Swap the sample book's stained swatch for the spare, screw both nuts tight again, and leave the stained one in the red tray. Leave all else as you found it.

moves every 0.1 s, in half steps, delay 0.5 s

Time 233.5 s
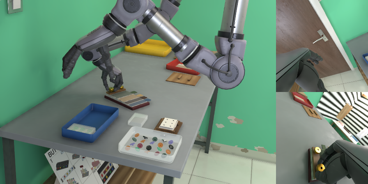C521 R478644639500600500598500522017t515529624i522561626m505562625r488543556l472540551e522561613 L471577483500600500600500500096t515512623i526395624m505394625r484394622l460398603e563571489

R500498500500474500500m500501500
R500500500500446500500t500500499i500501499m500501499
R501500498500416500500t500499500i500501500m500502500
R502500496500398500500t500495500i501506500m500506500r500499501l500500501
R501502498500394500500t500491500i501509500m500509500r500499505l500499504
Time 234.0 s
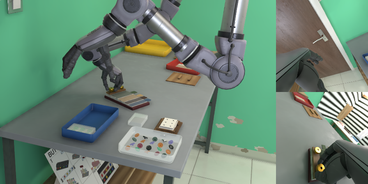C521 R478644639500600500597500526020t515527625i522562626m505563626r488543556l472540551e523561612 L471577484500600500600500500096t515512623i526395624m505394625r484394622l460398603e563571489

R500500500502392501500t500494500m500507500r500499505l501497505
R500500500501392503500t500498500r500499505l501498506
R501500498499390502500t500502500r500499505l500498505
R500500500499390502500r500499505
R500500500501390503500r500499504
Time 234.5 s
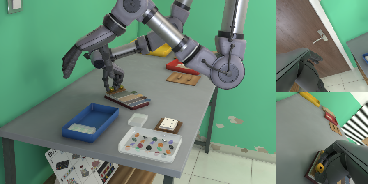C521 R478644639501600499554500584030t515523624i522567626m505568626r488542557l472540552e540568605 L471577483500600500600500500096t515512623i526395624m505394625r484394622l460398603e563571489

R502500501501390503500l500500501
R500498500499392502500
R499498502498396504500
R499498502498398504500
R499498502499398502500
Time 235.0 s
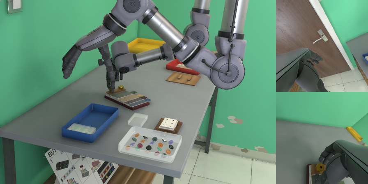C521 R478644639502600500459501591035t515522624i523572625m505572626r489541565l473537559e565572606 L471577483500600500600500500096t515512623i526395624m505394625r484394622l460398603e563571489

R497498501499402502500
R497498501497400501500
R499498502497396501500
R497496501496392500500
R498496499496390500500
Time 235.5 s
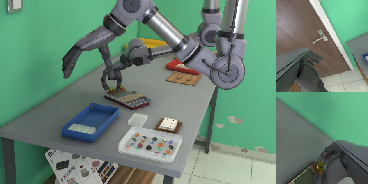C521 R479644639501600501402501519035t515522624i523572625m505572626r489540566l473537559e577571620 L471577483500600500600500500096t515512623i526395624m505394625r484394622l460398603e563571489

R496496500496392500500
R497496501496392498500
R497496501498390499500
R496498500498392499500
R498498499499392497500
